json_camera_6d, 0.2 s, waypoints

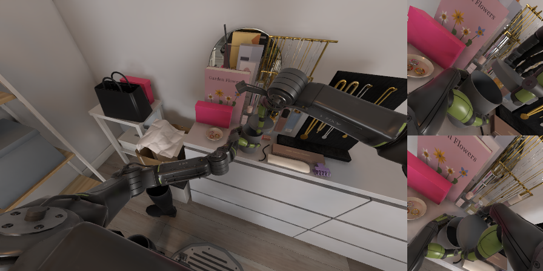R 209 -50 551, 0 69 72, 32 -68 66, 82, tips 16 0 125, 21 96 126, 4 97 125, -13 92 122, -27 91 109. L 202 6 627, 92 -2 38, 29 69 -67, 78, tips 15 0 124, 21 -93 126, 4 -93 125, -13 -94 121, -27 -90 109. Camera 516, 0 -69 -72
{"right": {"position": [0.209, -0.050, 0.551], "rotation": [-0.947, -0.231, 0.225, 0.322, -0.682, 0.656], "gripper": 0.082, "thumb": [0.016, 0.000, 0.125], "index": [0.021, 0.096, 0.126], "middle": [0.004, 0.097, 0.125], "ring": [-0.013, 0.092, 0.122], "little": [-0.027, 0.091, 0.109]}, "left": {"position": [0.202, 0.006, 0.627], "rotation": [0.252, -0.727, -0.639, 0.289, 0.686, -0.668], "gripper": 0.078, "thumb": [0.015, 0.000, 0.124], "index": [0.021, -0.093, 0.126], "middle": [0.004, -0.093, 0.125], "ring": [-0.013, -0.094, 0.121], "little": [-0.027, -0.090, 0.109]}}

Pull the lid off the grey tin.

{"right": {"position": [0.239, -0.040, 0.528], "rotation": [-0.947, -0.231, 0.225, 0.323, -0.681, 0.658], "gripper": 0.067, "thumb": [0.016, 0.047, 0.118], "index": [0.020, 0.069, 0.125], "middle": [0.004, 0.081, 0.125], "ring": [-0.013, 0.086, 0.122], "little": [-0.027, 0.093, 0.108]}, "left": {"position": [0.203, 0.006, 0.627], "rotation": [0.252, -0.727, -0.639, 0.288, 0.686, -0.667], "gripper": 0.081, "thumb": [0.015, 0.001, 0.124], "index": [0.021, -0.096, 0.126], "middle": [0.004, -0.096, 0.125], "ring": [-0.013, -0.097, 0.121], "little": [-0.027, -0.093, 0.107]}}
